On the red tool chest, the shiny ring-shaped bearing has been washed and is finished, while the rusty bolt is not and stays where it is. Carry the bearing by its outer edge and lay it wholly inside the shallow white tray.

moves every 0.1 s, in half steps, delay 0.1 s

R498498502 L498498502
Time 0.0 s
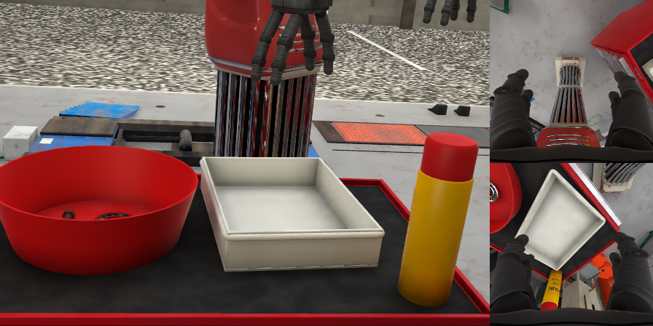C520 R523545489500600500563500577126t518426647i518574647m482574647r482426647e452474529 L610528575500600500437500423126t518574647i518426647m482426647r482574647e635481653

R490500496498504500500t500504500i500496500m500496500r500504500
R476506489496510498500t500507500i500493500m500493500r500507500
R458514477494518498500t500510500i500490500m500490500r500510500
R439522465492528496500t500510500i500490500m500490500r500510500 L498496500
R423526456490536496500t500509500i500490500m500490500r500510500
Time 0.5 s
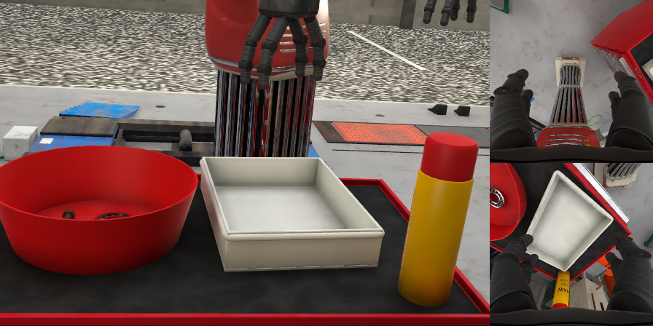C520 R515549484501600496573502568110t518437647i518563647m482563647r482437647e445478530 L611528576500600500437500423126t518574647i518426647m482426647r482574647e635481653

R417530452490538496500t500507500i500489500m500489500r500511500
R415532450490538496500t500505500i500491500m500491500r500509500
R415532450488540496500t500505500i500496500m500496500r500504500
R413532450488540498500t500499500i500499500m500499500r500501500
R411532450488540498500t500507501i500483500m500483500r500517500
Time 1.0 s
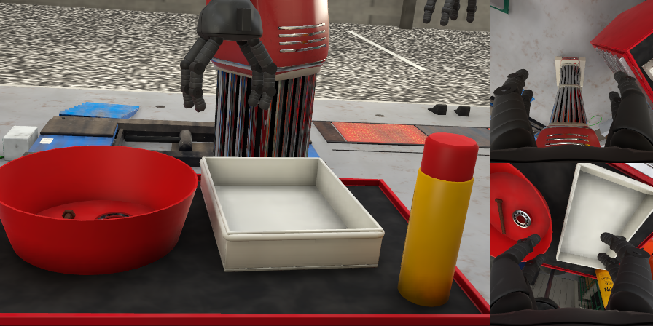C520 R495557471503599487591503542091t518445647i518553647m482553647r482447647e435486534 L610528575500600500437500423126t518574647i518426647m482426647r482574647e635481653

R411532448488540498500t500498500i500499500m500499500r500501500
R415530448488540496500t500502499
R415534450488540496500t500501499
R415538450488540496500
R423548456488536498500
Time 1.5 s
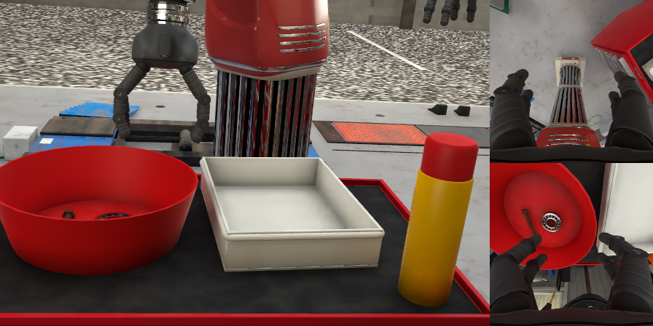C520 R472566457499597476600502506087t518448647i518551647m482551647r482449647e431484538 L610528575500600500437500423126t518574647i518426647m482426647r482574647e635481653

R429564457488534498500
R445572467492526498500
R464574479494516498500
R480566490496508500500
R492548498
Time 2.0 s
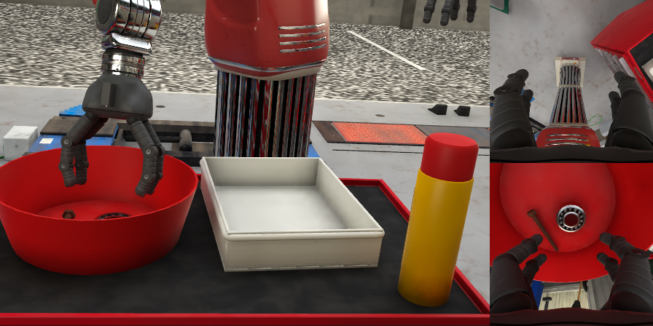C520 R457585448495595470598500482087t518449647i518551647m482551647r482449647e432493534 L610528575500600500437500423126t518574647i518426647m482426647r482574647e635481653

R498526500
R500510502
hold
hold
hold
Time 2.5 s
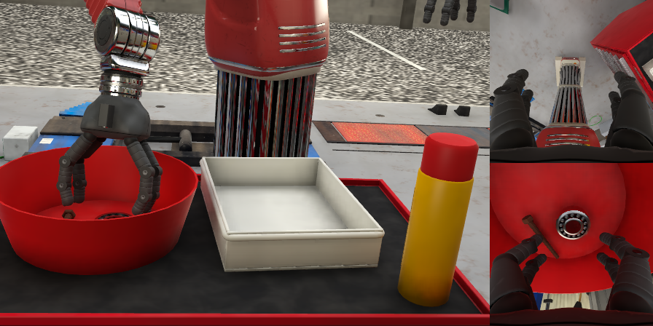C520 R457589448494595470598500482087t518449647i518551647m482551647r482449647e432495533 L610528575500600500437500423126t518574647i518426647m482426647r482574647e635481653

hold
R500496500
R498494500
hold
R498496502
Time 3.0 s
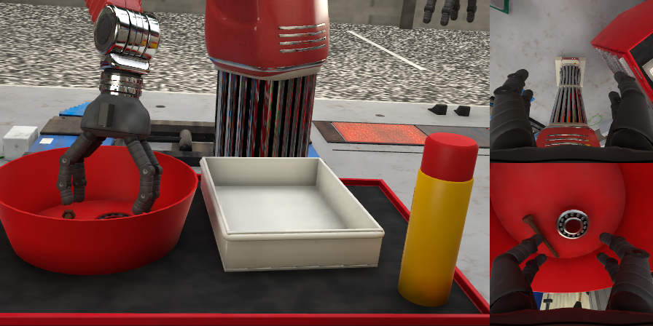C520 R457589448494595470598500482087t518449647i518551647m482551647r482449647e432495533 L610528575500600500437500423126t518574647i518426647m482426647r482574647e635481653

hold
hold
R500510500t500505500i500499500m500499500r500501500
R502522500t500509500i500496500m500496500r500504500
R504530500500502498500t500511500i500492500m500492500r500508500
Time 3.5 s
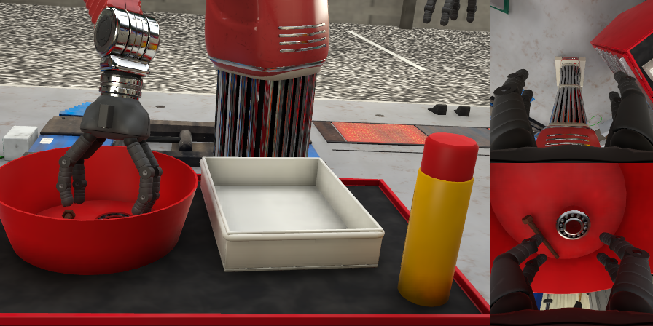C520 R457591448494595470598500482081t518453647i518551647m482551647r482450647e432496533 L610528576500600500437500423126t518574647i518426647m482426647r482574647e635481653

R502532500t500509500i500489500m500489500r500511500
R500528500i500489500m500489500r500511500
R500522500t500503500i500489500m500489500r500511500
R502512500t500505500i500489500m500489500r500511500
Rt500508500i500498500m500490500r500510500
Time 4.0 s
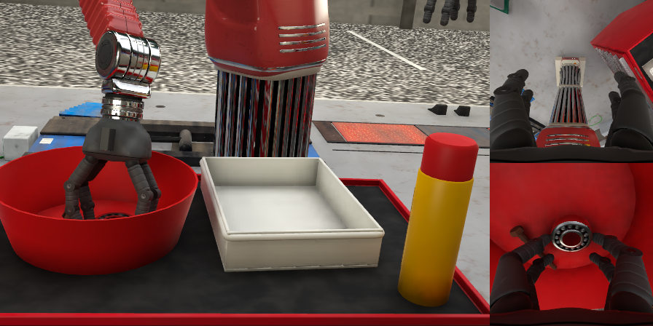C520 R458598448495595470598499481060t518462647i518538647m482537647r482463647e433500531 L610528575500600500437500423126t518574647i518426647m482426647r482574647e635481653

Rt500499500i500502500m500495500r500505500
Rt500506499i500490498m500492498r500508498
Rt500519495i500467490m500473490r500527490
Rt500533489i500450479m500458479r500542479
Rt500538485i500447474m500460477r500540477
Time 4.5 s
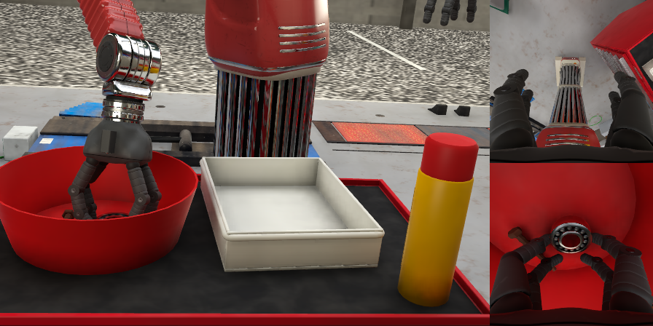C520 R458598448495595470598499481055t518464646i518535646m482515642r482485642e433501531 L611528575500600500437500423126t518574647i518426647m482426647r482574647e635481653

Rt500538486i500448476m500478488r500522488
Rt500532490i500456483m500488496r500512496
R498494502t500526493i500462488m500494500r500506500
R498478502i500463488
R498462500t500525494i500464489m500494498r500506498
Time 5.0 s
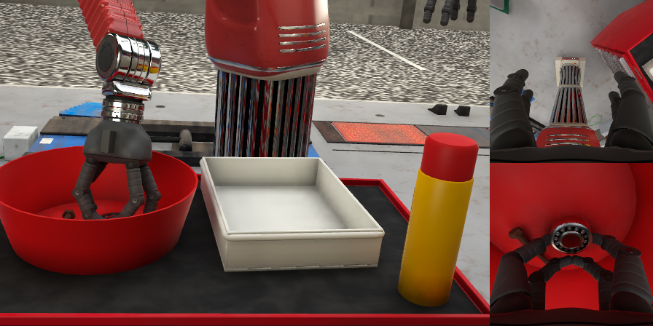C520 R458597448495595470598499481054t518465646i518535646m482506640r482494640e433500531 L610528575500600500437500423126t518574647i518426647m482426647r482574647e635481653

R500454500t500523495i500466490m500495498r500505498
R500456502t500522495i500467491m500497498r500503498
R500470502t500521495i500469492m500498499r500502499
Ri500470492m500499499r500501499
Rt500520496m500499500r500501500
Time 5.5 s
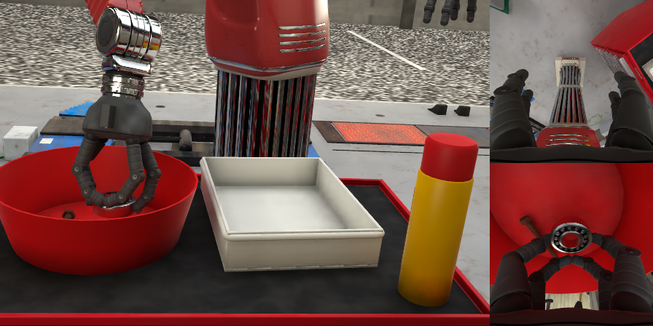C520 R458590448495595469598499481055t518465647i518535647m482507641r482493641e432495533 L610528575500600500437500423126t518574647i518426647m482426647r482574647e635481653

Ri500471493
R500494500m500499500r500501500
R502480502
R506460504
R514436506t500518496i500472493m500501500r500499500
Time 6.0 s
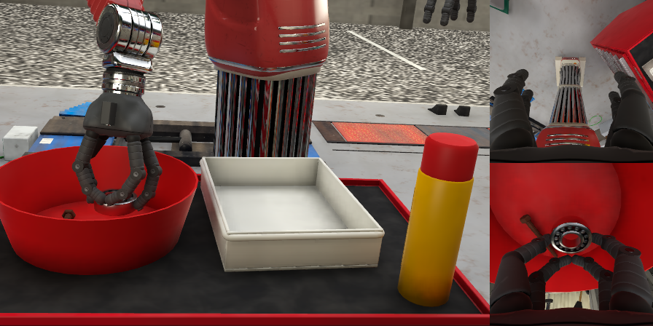C520 R458587448495595469598499481055t518465647i518536647m482507641r482493641e432495533 L610528575500600500437500423126t518574647i518426647m482426647r482574647e635481653

R526420509502496500500i500473493
R550422517502492500500i500474494
R572436522500486500500m500501500r500499500
R591464528500482500500i500473493m500500499r500501500e504502496
R597486530500480500500
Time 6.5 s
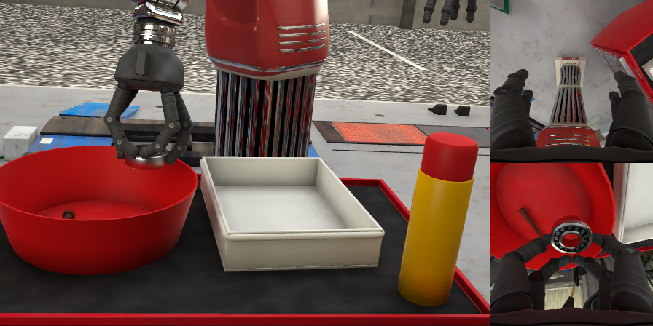C520 R474570452497595469600500490055t518465647i518536647m482508641r482492641e432487535 L610528576500600500437500423126t518574647i518426647m482426647r482574647e635481653

R601500532500478500500t500519495i500471492m500498499r500502499
R601502532500478500500t500520495r500502499
R597504530500478500500i500470492m500498500
R591504528500480498500
R574508522500484498500
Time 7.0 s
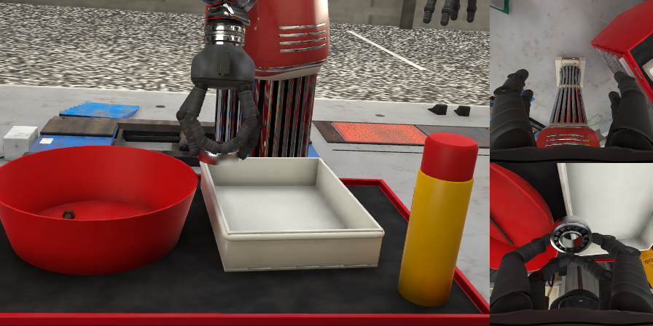C520 R498571459502595469600501508055t518465647i518536647m482507640r482493641e435496530 L611528575500600500437500423126t518574647i518426647m482426647r482574647e635481653

R560516519500488500500e520644484
R554522517500488500500t500519496i500472493m500499500r500501500e532630487
R560528517500488498500t500518496i500473493m500501500r500499500e540606491
R556552519500490500500
R550574519500492500500r500499500
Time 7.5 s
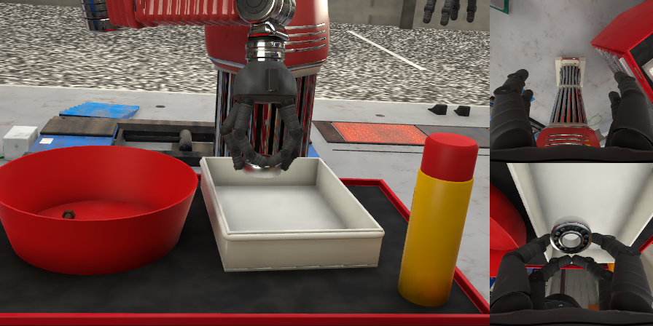C520 R516580465506595470598500520055t519465647i518536647m482508641r482492641e443532526 L611528575500600500437500423126t518574647i518426647m482426647r482574647e635481653

R534578513500494500500r500501500
R518566508t500520495i500471492m500498499r500502499
R508546506i500470492r500503499
R504528504r500502499
R502520502
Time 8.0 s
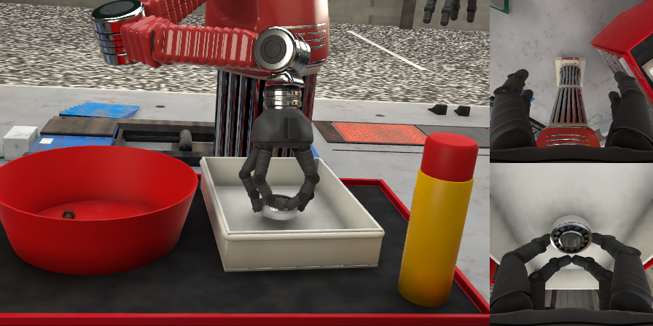C520 R521596466507595471597500523055t519465647i518536647m482507640r482493641e448541527 L610528575500600500437500423126t518574647i518426647m482426647r482574647e635481653

R500514500i500471493m500499500r500501500
hold
hold
Rt500519496i500472493r500500499
hold
